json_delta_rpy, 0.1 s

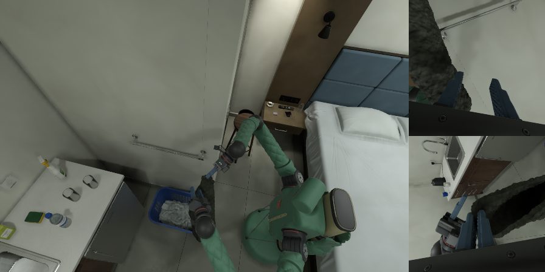R 694 94 1412, 55 60 -58, -19 -59 -79, 5. L 743 170 1360, 44 -84 -32, 74 13 66, 44. Camera 647 526 2362, 11 -58 -81, -97 -24 4

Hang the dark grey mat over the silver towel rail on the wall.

{"right": {"grip": 0.01}, "left": {"position": {"x": -0.4, "y": -0.9, "z": 0.0}, "rotation": {"roll": 0.3, "pitch": 0.1, "yaw": 0.3}}}
